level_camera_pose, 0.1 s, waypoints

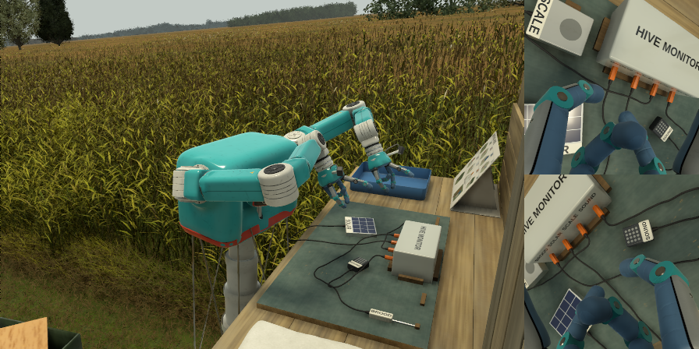R 260 559 1328, 49 84 -22, -77 54 34, 66, tips 0 -97 106, 19 0 124, 0 -17 79, -19 0 123. L 443 569 1487, 36 86 -37, 61 -52 -60, 67, tips 0 98 106, 18 0 123, 0 17 79, -19 0 123. Base. Camera 783, 0 33 94, 100 0 0
R565640582549584478423554534066t500500500i500500500m500500500r500500500 L611642622536586463561448440067t500500500i500500500m500500500r500500500 B500500500

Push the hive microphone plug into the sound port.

done
